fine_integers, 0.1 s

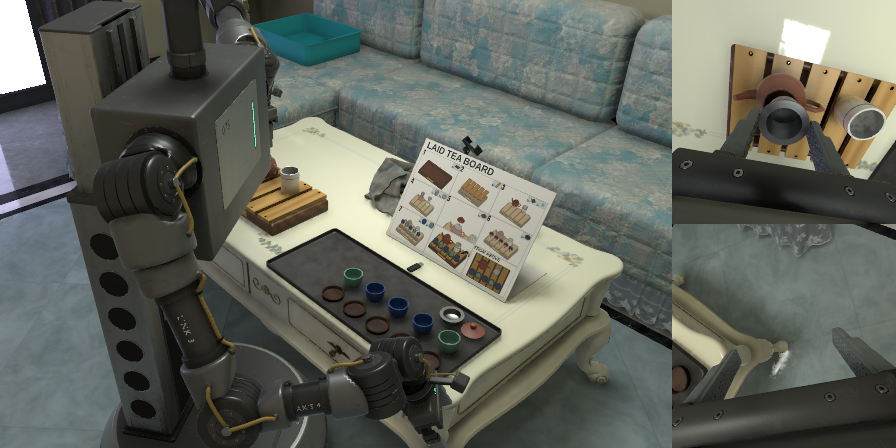R 558 -188 548, 47 14 -87, 13 -99 -9, 110. L -81 749 626, 0 0 -100, 81 -59 1, 57. Base. Camera 522 -1007 1505, -17 82 -54, 98 21 0
55850,-18832,54752,-29200,-1558,-7502,11000,-8056,74934,62580,27985,14141,33,5710,0,0,0

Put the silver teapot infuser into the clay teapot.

55860,-18832,54739,-29200,-1560,-7500,11000,-8405,75176,62256,28027,14177,11,5291,3,13,-3
